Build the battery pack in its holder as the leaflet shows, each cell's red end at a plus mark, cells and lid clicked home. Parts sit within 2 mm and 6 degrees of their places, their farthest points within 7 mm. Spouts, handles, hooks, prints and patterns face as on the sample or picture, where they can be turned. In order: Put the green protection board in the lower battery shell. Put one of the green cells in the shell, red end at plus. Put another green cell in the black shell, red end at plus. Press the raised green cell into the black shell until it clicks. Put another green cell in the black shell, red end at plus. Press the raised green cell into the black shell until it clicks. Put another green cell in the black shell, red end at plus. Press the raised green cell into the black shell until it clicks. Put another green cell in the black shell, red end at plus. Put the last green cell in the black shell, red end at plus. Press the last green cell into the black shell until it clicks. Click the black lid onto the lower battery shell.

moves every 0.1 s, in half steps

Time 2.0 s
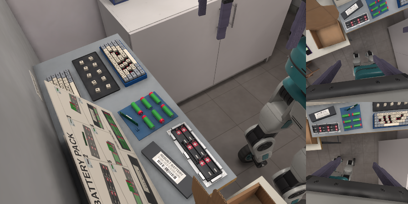C551 R536618421500600500472500596128e568554489 L581602354500600500471500596128e617549290

hold
B500500503
B501500512
B502500524
R499500497 B504500536
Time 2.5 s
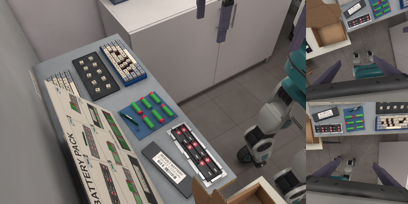C551 R535618415500600500467500594128e564554486 L583602351500600500466500594128e621549289

B505500546
L501500498 B505500555
L501500498 B506501563
R501500498 B507501569
B507500573
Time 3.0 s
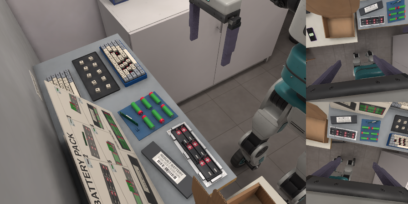C551 R530618387500600500446500584128e543554465 L592602336500600500445500584128e643549285

B507500575
B507501575
B507501573
B506500570
B506500565
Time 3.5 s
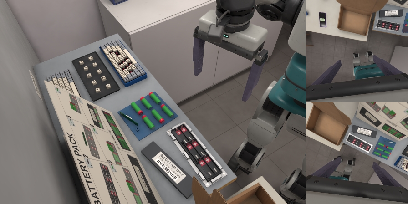C551 R534618354500600500424500565128e525553432 L608602322500600500424500565128e671549288

B506500558
B505500549
B504500539
B502501528
B501500516
